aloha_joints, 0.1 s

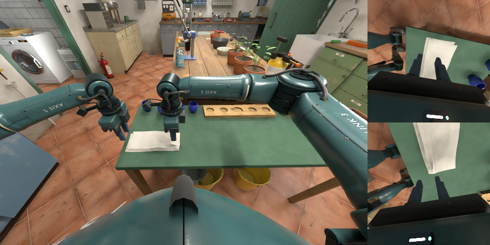R joints 91 8 -95 89 -89 85 -10, 429 40 913, 0 0 -100, 100 0 0, 32. L joints 75 55 -75 110 -97 95 143, 431 241 913, 0 0 -100, 100 -1 0, 32. Torso joints 366. Base. Head 0 45. Camera 111 0 1296, 71 0 -71, 0 -100 0
[1.314, 0.960, -1.316, 1.925, -1.691, 1.657, 2.499, 0.29, 1.590, 0.139, -1.656, 1.548, -1.552, 1.488, -0.167, 0.29, 0.366, 0.000, 0.000, 0.000, 0.000, 0.785]

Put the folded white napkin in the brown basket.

[1.304, 0.962, -1.320, 1.925, -1.700, 1.647, 2.497, 0.29, 1.582, 0.136, -1.662, 1.544, -1.559, 1.481, -0.167, 0.29, 0.366, 0.000, 0.000, 0.000, 0.002, 0.783]
